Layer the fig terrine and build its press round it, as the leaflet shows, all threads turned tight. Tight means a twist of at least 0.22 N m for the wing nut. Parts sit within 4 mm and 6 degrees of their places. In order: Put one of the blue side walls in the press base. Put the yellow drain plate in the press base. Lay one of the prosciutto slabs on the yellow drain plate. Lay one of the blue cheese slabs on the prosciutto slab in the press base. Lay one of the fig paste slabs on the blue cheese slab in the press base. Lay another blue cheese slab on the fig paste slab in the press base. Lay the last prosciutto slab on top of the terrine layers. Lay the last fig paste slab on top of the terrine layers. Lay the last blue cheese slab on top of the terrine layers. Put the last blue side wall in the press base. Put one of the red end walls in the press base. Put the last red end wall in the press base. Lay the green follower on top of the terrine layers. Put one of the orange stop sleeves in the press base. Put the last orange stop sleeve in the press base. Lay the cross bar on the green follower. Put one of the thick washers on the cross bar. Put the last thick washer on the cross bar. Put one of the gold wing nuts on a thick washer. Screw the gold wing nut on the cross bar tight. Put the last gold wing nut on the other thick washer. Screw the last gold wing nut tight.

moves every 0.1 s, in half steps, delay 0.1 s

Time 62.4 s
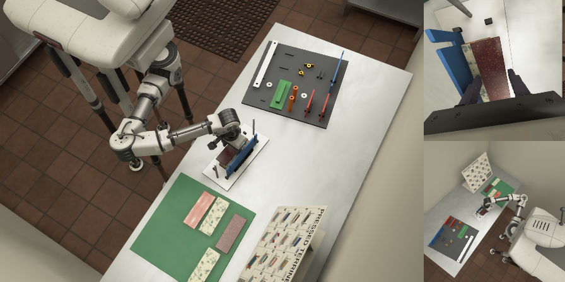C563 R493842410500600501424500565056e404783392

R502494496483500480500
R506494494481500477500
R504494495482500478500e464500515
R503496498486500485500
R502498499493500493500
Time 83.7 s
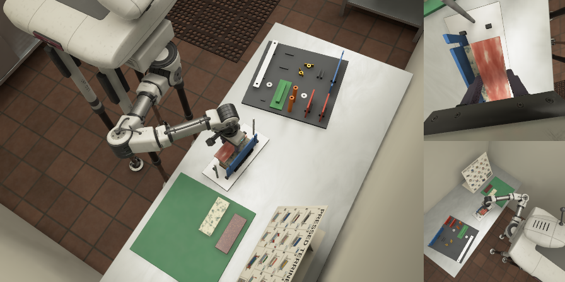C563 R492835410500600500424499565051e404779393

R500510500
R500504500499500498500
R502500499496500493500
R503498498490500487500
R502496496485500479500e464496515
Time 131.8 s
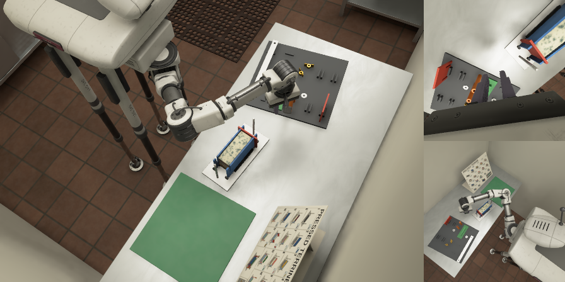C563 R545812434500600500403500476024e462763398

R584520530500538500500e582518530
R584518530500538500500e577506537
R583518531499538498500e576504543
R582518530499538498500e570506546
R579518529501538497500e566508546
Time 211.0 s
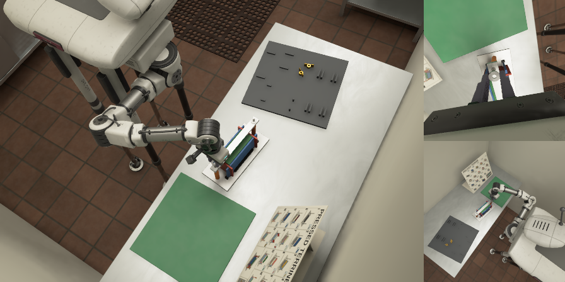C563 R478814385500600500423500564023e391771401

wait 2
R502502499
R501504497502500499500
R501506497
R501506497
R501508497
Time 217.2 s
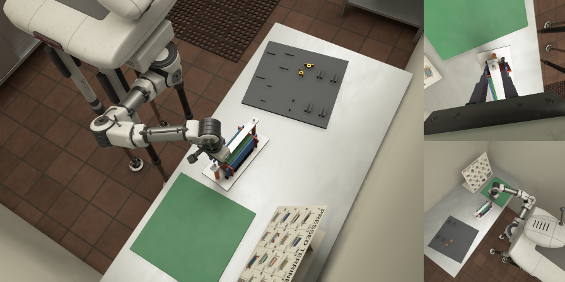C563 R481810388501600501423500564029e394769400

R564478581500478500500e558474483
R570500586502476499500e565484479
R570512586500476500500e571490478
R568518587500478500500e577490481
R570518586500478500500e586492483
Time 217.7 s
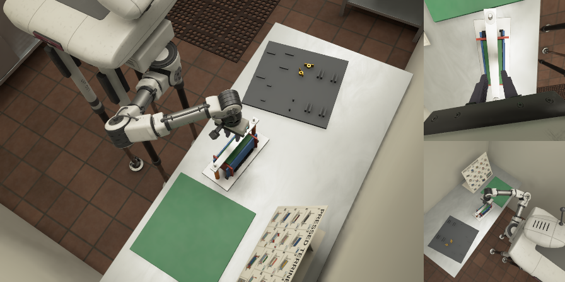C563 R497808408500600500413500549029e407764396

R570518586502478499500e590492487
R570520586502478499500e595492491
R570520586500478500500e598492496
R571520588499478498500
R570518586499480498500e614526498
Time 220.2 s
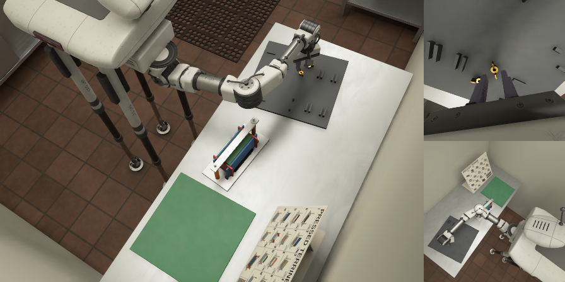C563 R572841501500600500404500474029e511779434

R499500498
hold
hold
R499512498
R499524498
R499532498
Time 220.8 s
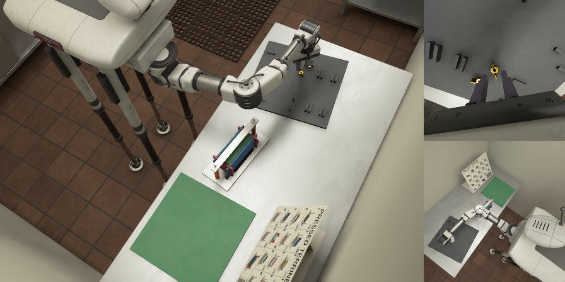C563 R572841500500600500403500474029e511779434

R500532500
R500532500
R500528500
R502516499
hold
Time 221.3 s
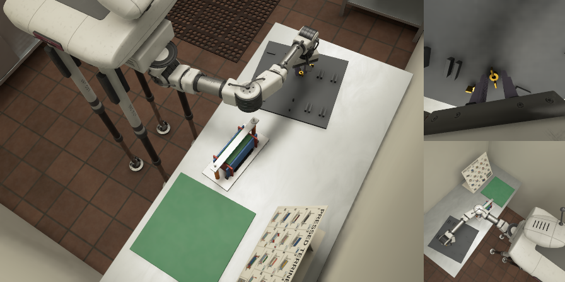C563 R572849500500600500404500474029e511784433

R500500500
R498500501500500500480
hold
hold
hold
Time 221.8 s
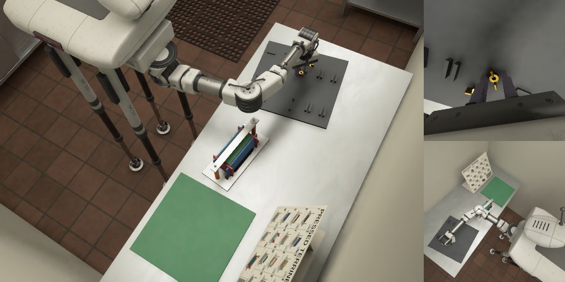C563 R572850500500600500404500474025e511784433

hold
hold
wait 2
R500488500e499486503
R498476497
R483462475500504500500
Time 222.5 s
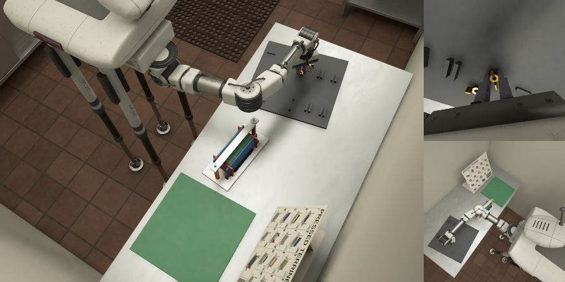C563 R572849500500600500403500474017e511784434

R462456450500512500500
R448456431500524500500e450468434
R442456425500534500500e438460430
R439458420500536500500e431464430
R437456417501536502500e425468431
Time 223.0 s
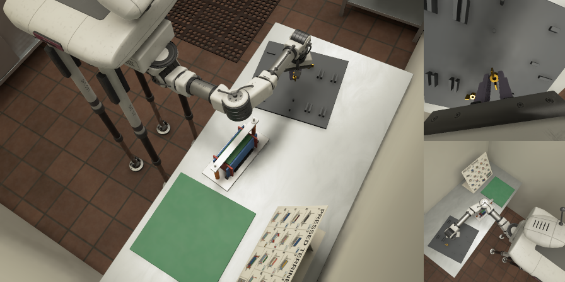C563 R560838486501600500400501492017e501776421

R435456413499534503500e418468435
R435456413498534501500e411466440
R433456414498534501500e407472444
R433456414501534502500e403474449
R435458413501534502500e400476456
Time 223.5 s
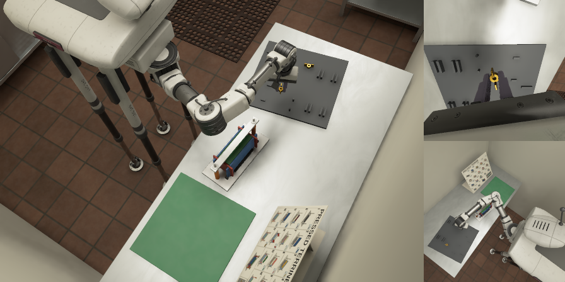C563 R542825461501600500403501526017e474766402

R435456413501536502500e398476464
R435456413498536501500e397478470
R436458415498536501500e399480477
R442462425498536501500e408484484
R447470434501534502500e419490491
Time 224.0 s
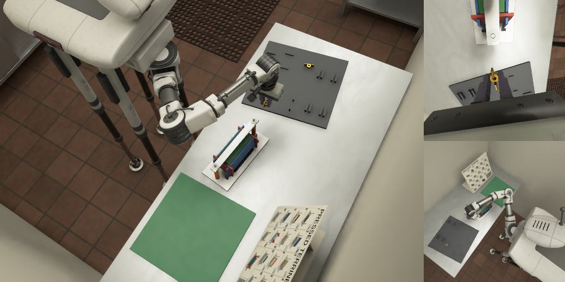C563 R526815442500600500415500553017e452762395

R458480444501522502500e433494494
R465490454500510500500
R478504471
R493516488
R502514499
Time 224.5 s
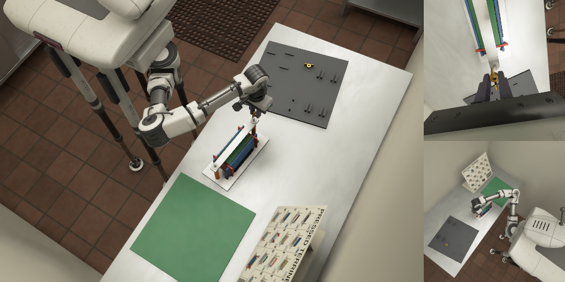C563 R517813430500600500423500564017e435762393

hold
hold
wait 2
R499502498
R496504498
R493506497
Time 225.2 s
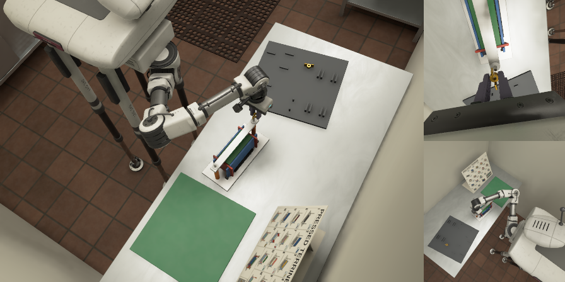C563 R517814430500600500423500564017e435763393

R493506497
R493504497
R493504497500502500500
R496506498
R499510498
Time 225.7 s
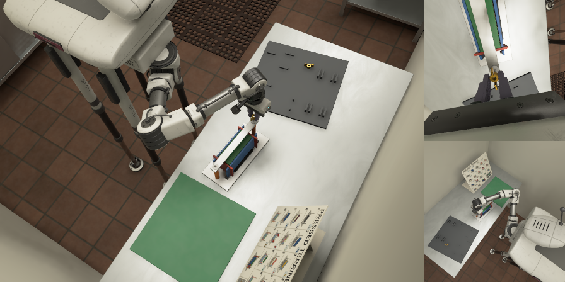C563 R516815429500600500424500564017e434763392

R500510500
R500506500
R500502500
R500502500
hold
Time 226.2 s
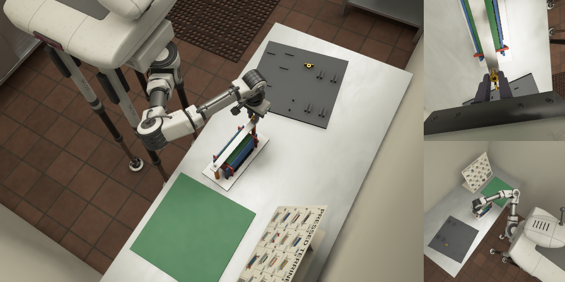C563 R516817429500600500424500565017e434764392

R500502500
hold
R500502500
R500504500
R500506500
R500508500
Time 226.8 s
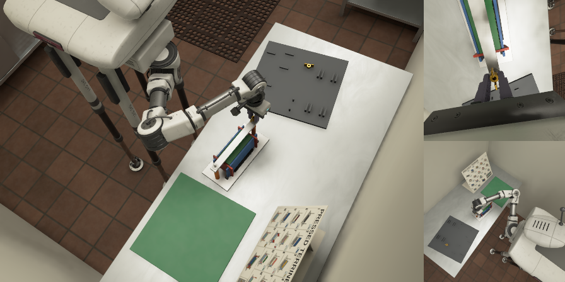C563 R516817429500600500424500565017e434765392

R500508500
R500508500
Re498496501
hold
hold
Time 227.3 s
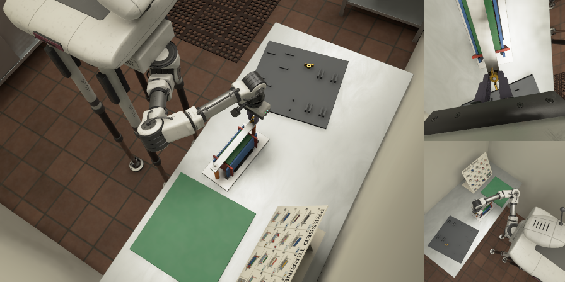C563 R516819429500600500424500565017e434765392

hold
R500500500
R500502500
R500504500
R500504500500506500500
R500504500500546500500e499504498
R500504500500582500529e502504499
R500504500500566500500
R500504500499528498500
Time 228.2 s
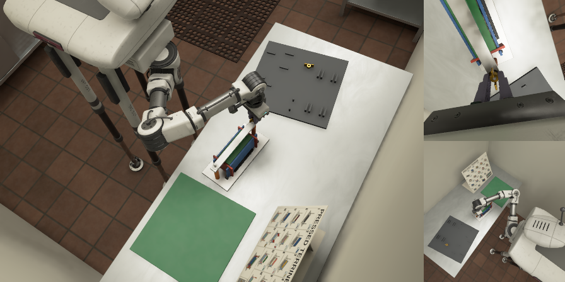C563 R516819429500600500445500584017e434765392

hold
hold
hold
R502498499
R504490495503500501500
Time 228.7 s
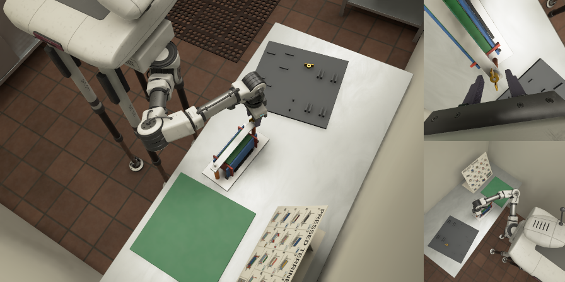C563 R516820429501600500456501590046e433765392

R506482491
R523484495501494502500
R541490498500488500500
R545498493500486500500
R535500481500486500500
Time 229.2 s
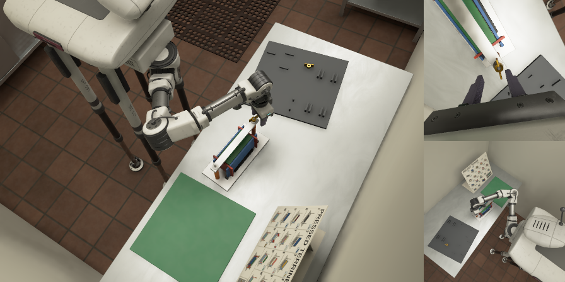C563 R523817428500600501450499587046e440766392

R517500471500486500500e506506499
R503500463500486500500e489504497
R484502463500486500500
R471502468500484500500
R461500482499484498500
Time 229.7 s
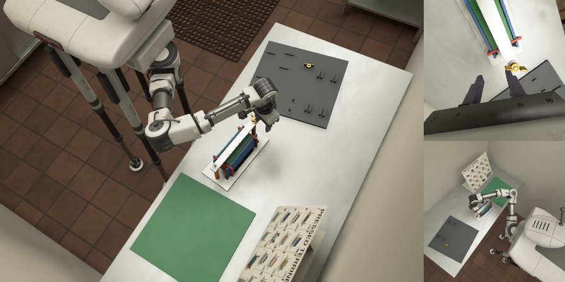C563 R522817420500600502439499579046e437768391

R459500495499486498500
R466500514500486500500
R478500530498486501500
R495500541498484501500e511492503
R511500545501484502500e528488504
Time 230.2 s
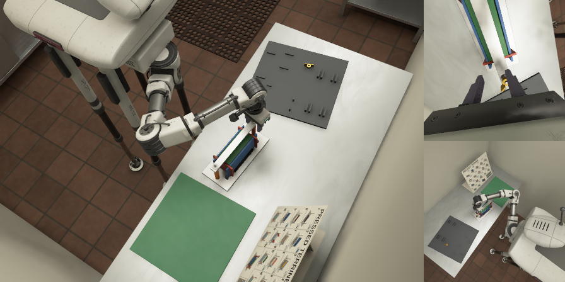C563 R515817422501600501431500572045e431770390

R528500542501486502500
R538500535500486500500
R542500519502486499500
R540500501502486499500
R532502483500486500500
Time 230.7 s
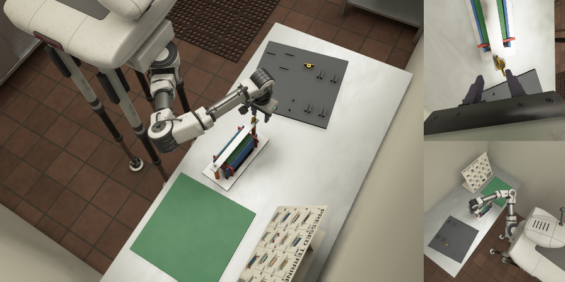C563 R524817430500600501421499561046e443769391

R521502469500486500500
R504502460500486500500
R485500457500486500500e471506494
R472500466499484498500
R465500477499484498500
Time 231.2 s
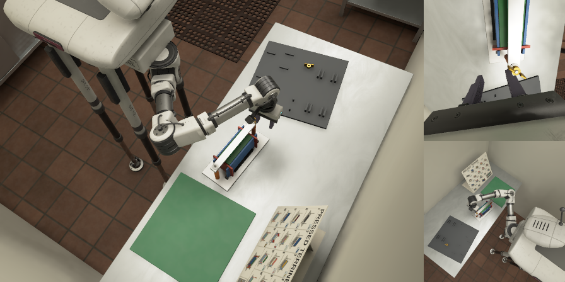C563 R525817422500600501414499551046e442771390

R464502499500486500500
R469500514500486500500
R478500532498484501500
R489500544500484500500
R507500550501486502500e528490504
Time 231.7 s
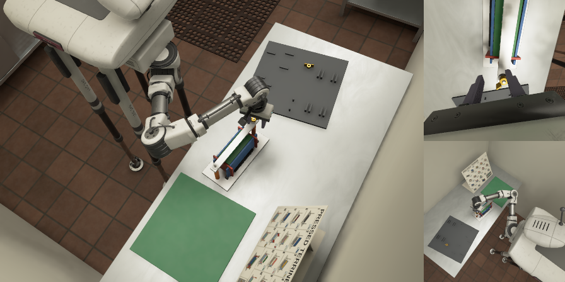C563 R517817426501600501407500538045e436773389

R519500547501486502500
R532500537500486500500
R539500521500486500500
R538500500502486499500
R532500483502486499500
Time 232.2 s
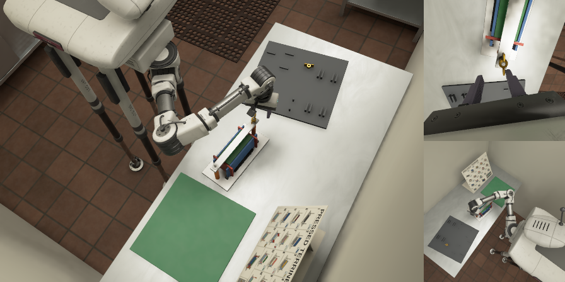C563 R524817433500600501404499527046e445772390

R520500467500486500500
R507502458500486500500e488508496
R490502457500486500500e474504495
R479502461499486498500
R469500479499484498500
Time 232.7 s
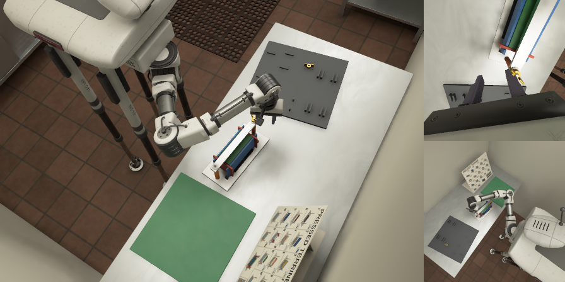C563 R526818424500600501401500514046e445774390

R464500499500484500500
R466500516498486501500
R472500531500486500500
R483500545500486500500
R497500553501484502500e524490504
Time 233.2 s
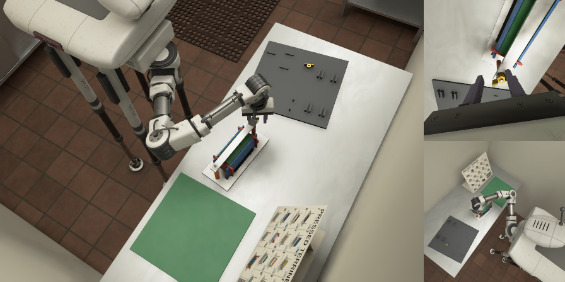C563 R518818427501600501400501501045e438776389

R514500550501484502500
R526500535500486500500
R534500517500486500500
R537500499500486500500
R532502480502486499500
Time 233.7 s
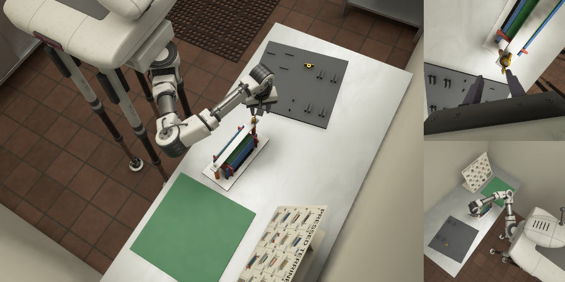C563 R523818436500600501401500487046e446775390

R524502466502486499500e502506499
R510502459500486500500e483490499
R497500457499486498500e471476502
R482500467499484498500e461484498
R469500479500484500500
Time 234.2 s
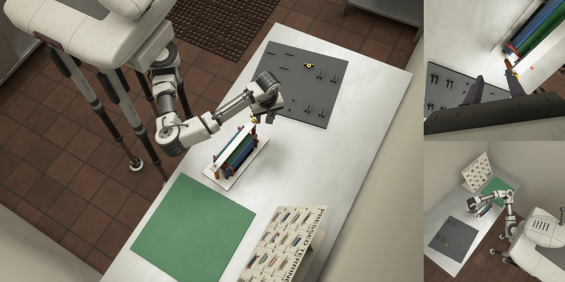C563 R526818427500600501403501475045e446774390

R462500500500486500500
R461502517498486501500
R469500533498484501500
R480500540500486500500e501494502
R491500531501492502500
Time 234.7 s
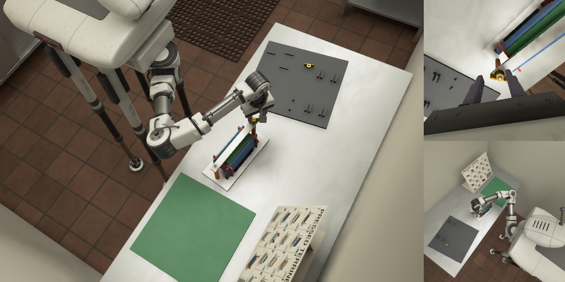C563 R518818430500600501408501462046e439775389

R496500512
R493502493
R490506480
R491512482
R494516487
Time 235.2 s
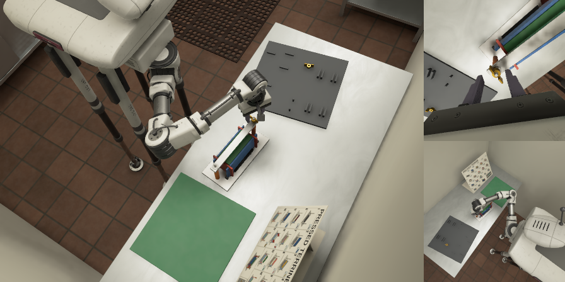C563 R516819430500600501408500460046e438775389

R499512494
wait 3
R500500500500500500460
R500500500500500500460
R500500500500500500460
R500500500500500500460
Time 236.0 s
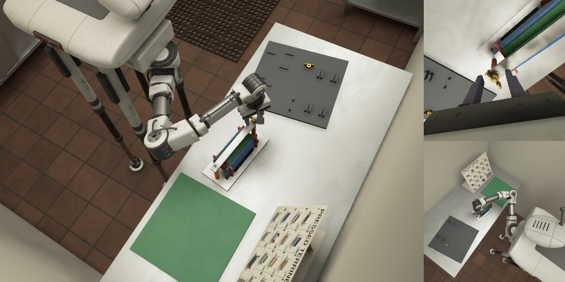C563 R516821429500600501408500460042e437777388

R500500500500500500472
hold
hold
hold
R500500500500514500500
R500500500500540500500e495486503
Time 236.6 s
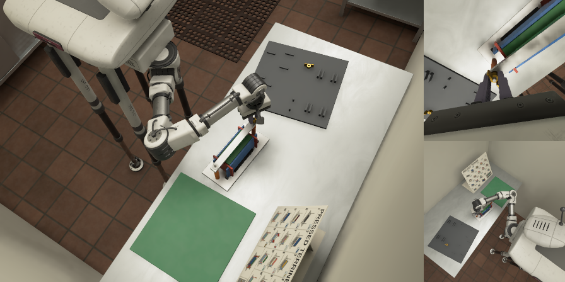C563 R516821429500600501408500460016e437777388

R500500500500560500500
R500500500500568500500e490472506
R500500500500568500500
R500500500500568500500
R500500500500568500500e494472509
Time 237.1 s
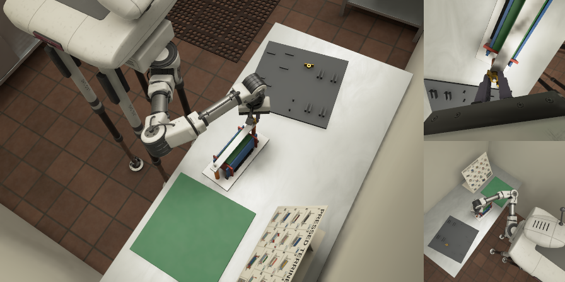C563 R516821429500600501400500508016e435771390

R500500500500568500500
R500500500500568500500
R500500500500566500500
R500500500500566500500e500500500
R500500500500568500500
